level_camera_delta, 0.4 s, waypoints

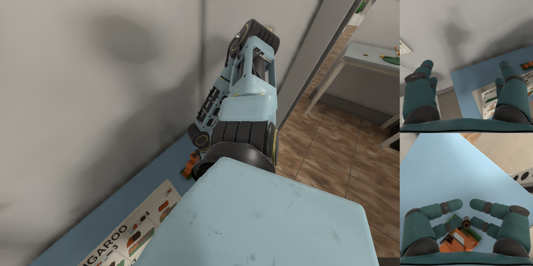R 73 614 337, 36 93 0, -3 1 -100, 9, tips 19 -13 109, 19 13 109, -19 14 111, -19 -14 111. L -435 276 -149, -38 58 72, 88 -1 47, 112, tips 19 66 131, 19 -66 131, -19 -66 131, -19 66 131. Base. Head -67 50. Camera 713, 0 76 64, 100 0 0

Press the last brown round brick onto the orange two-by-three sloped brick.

R429438515499566498500t500500500i500500500m500497498r500503498 L501500500500500500500 B500500500 E501500
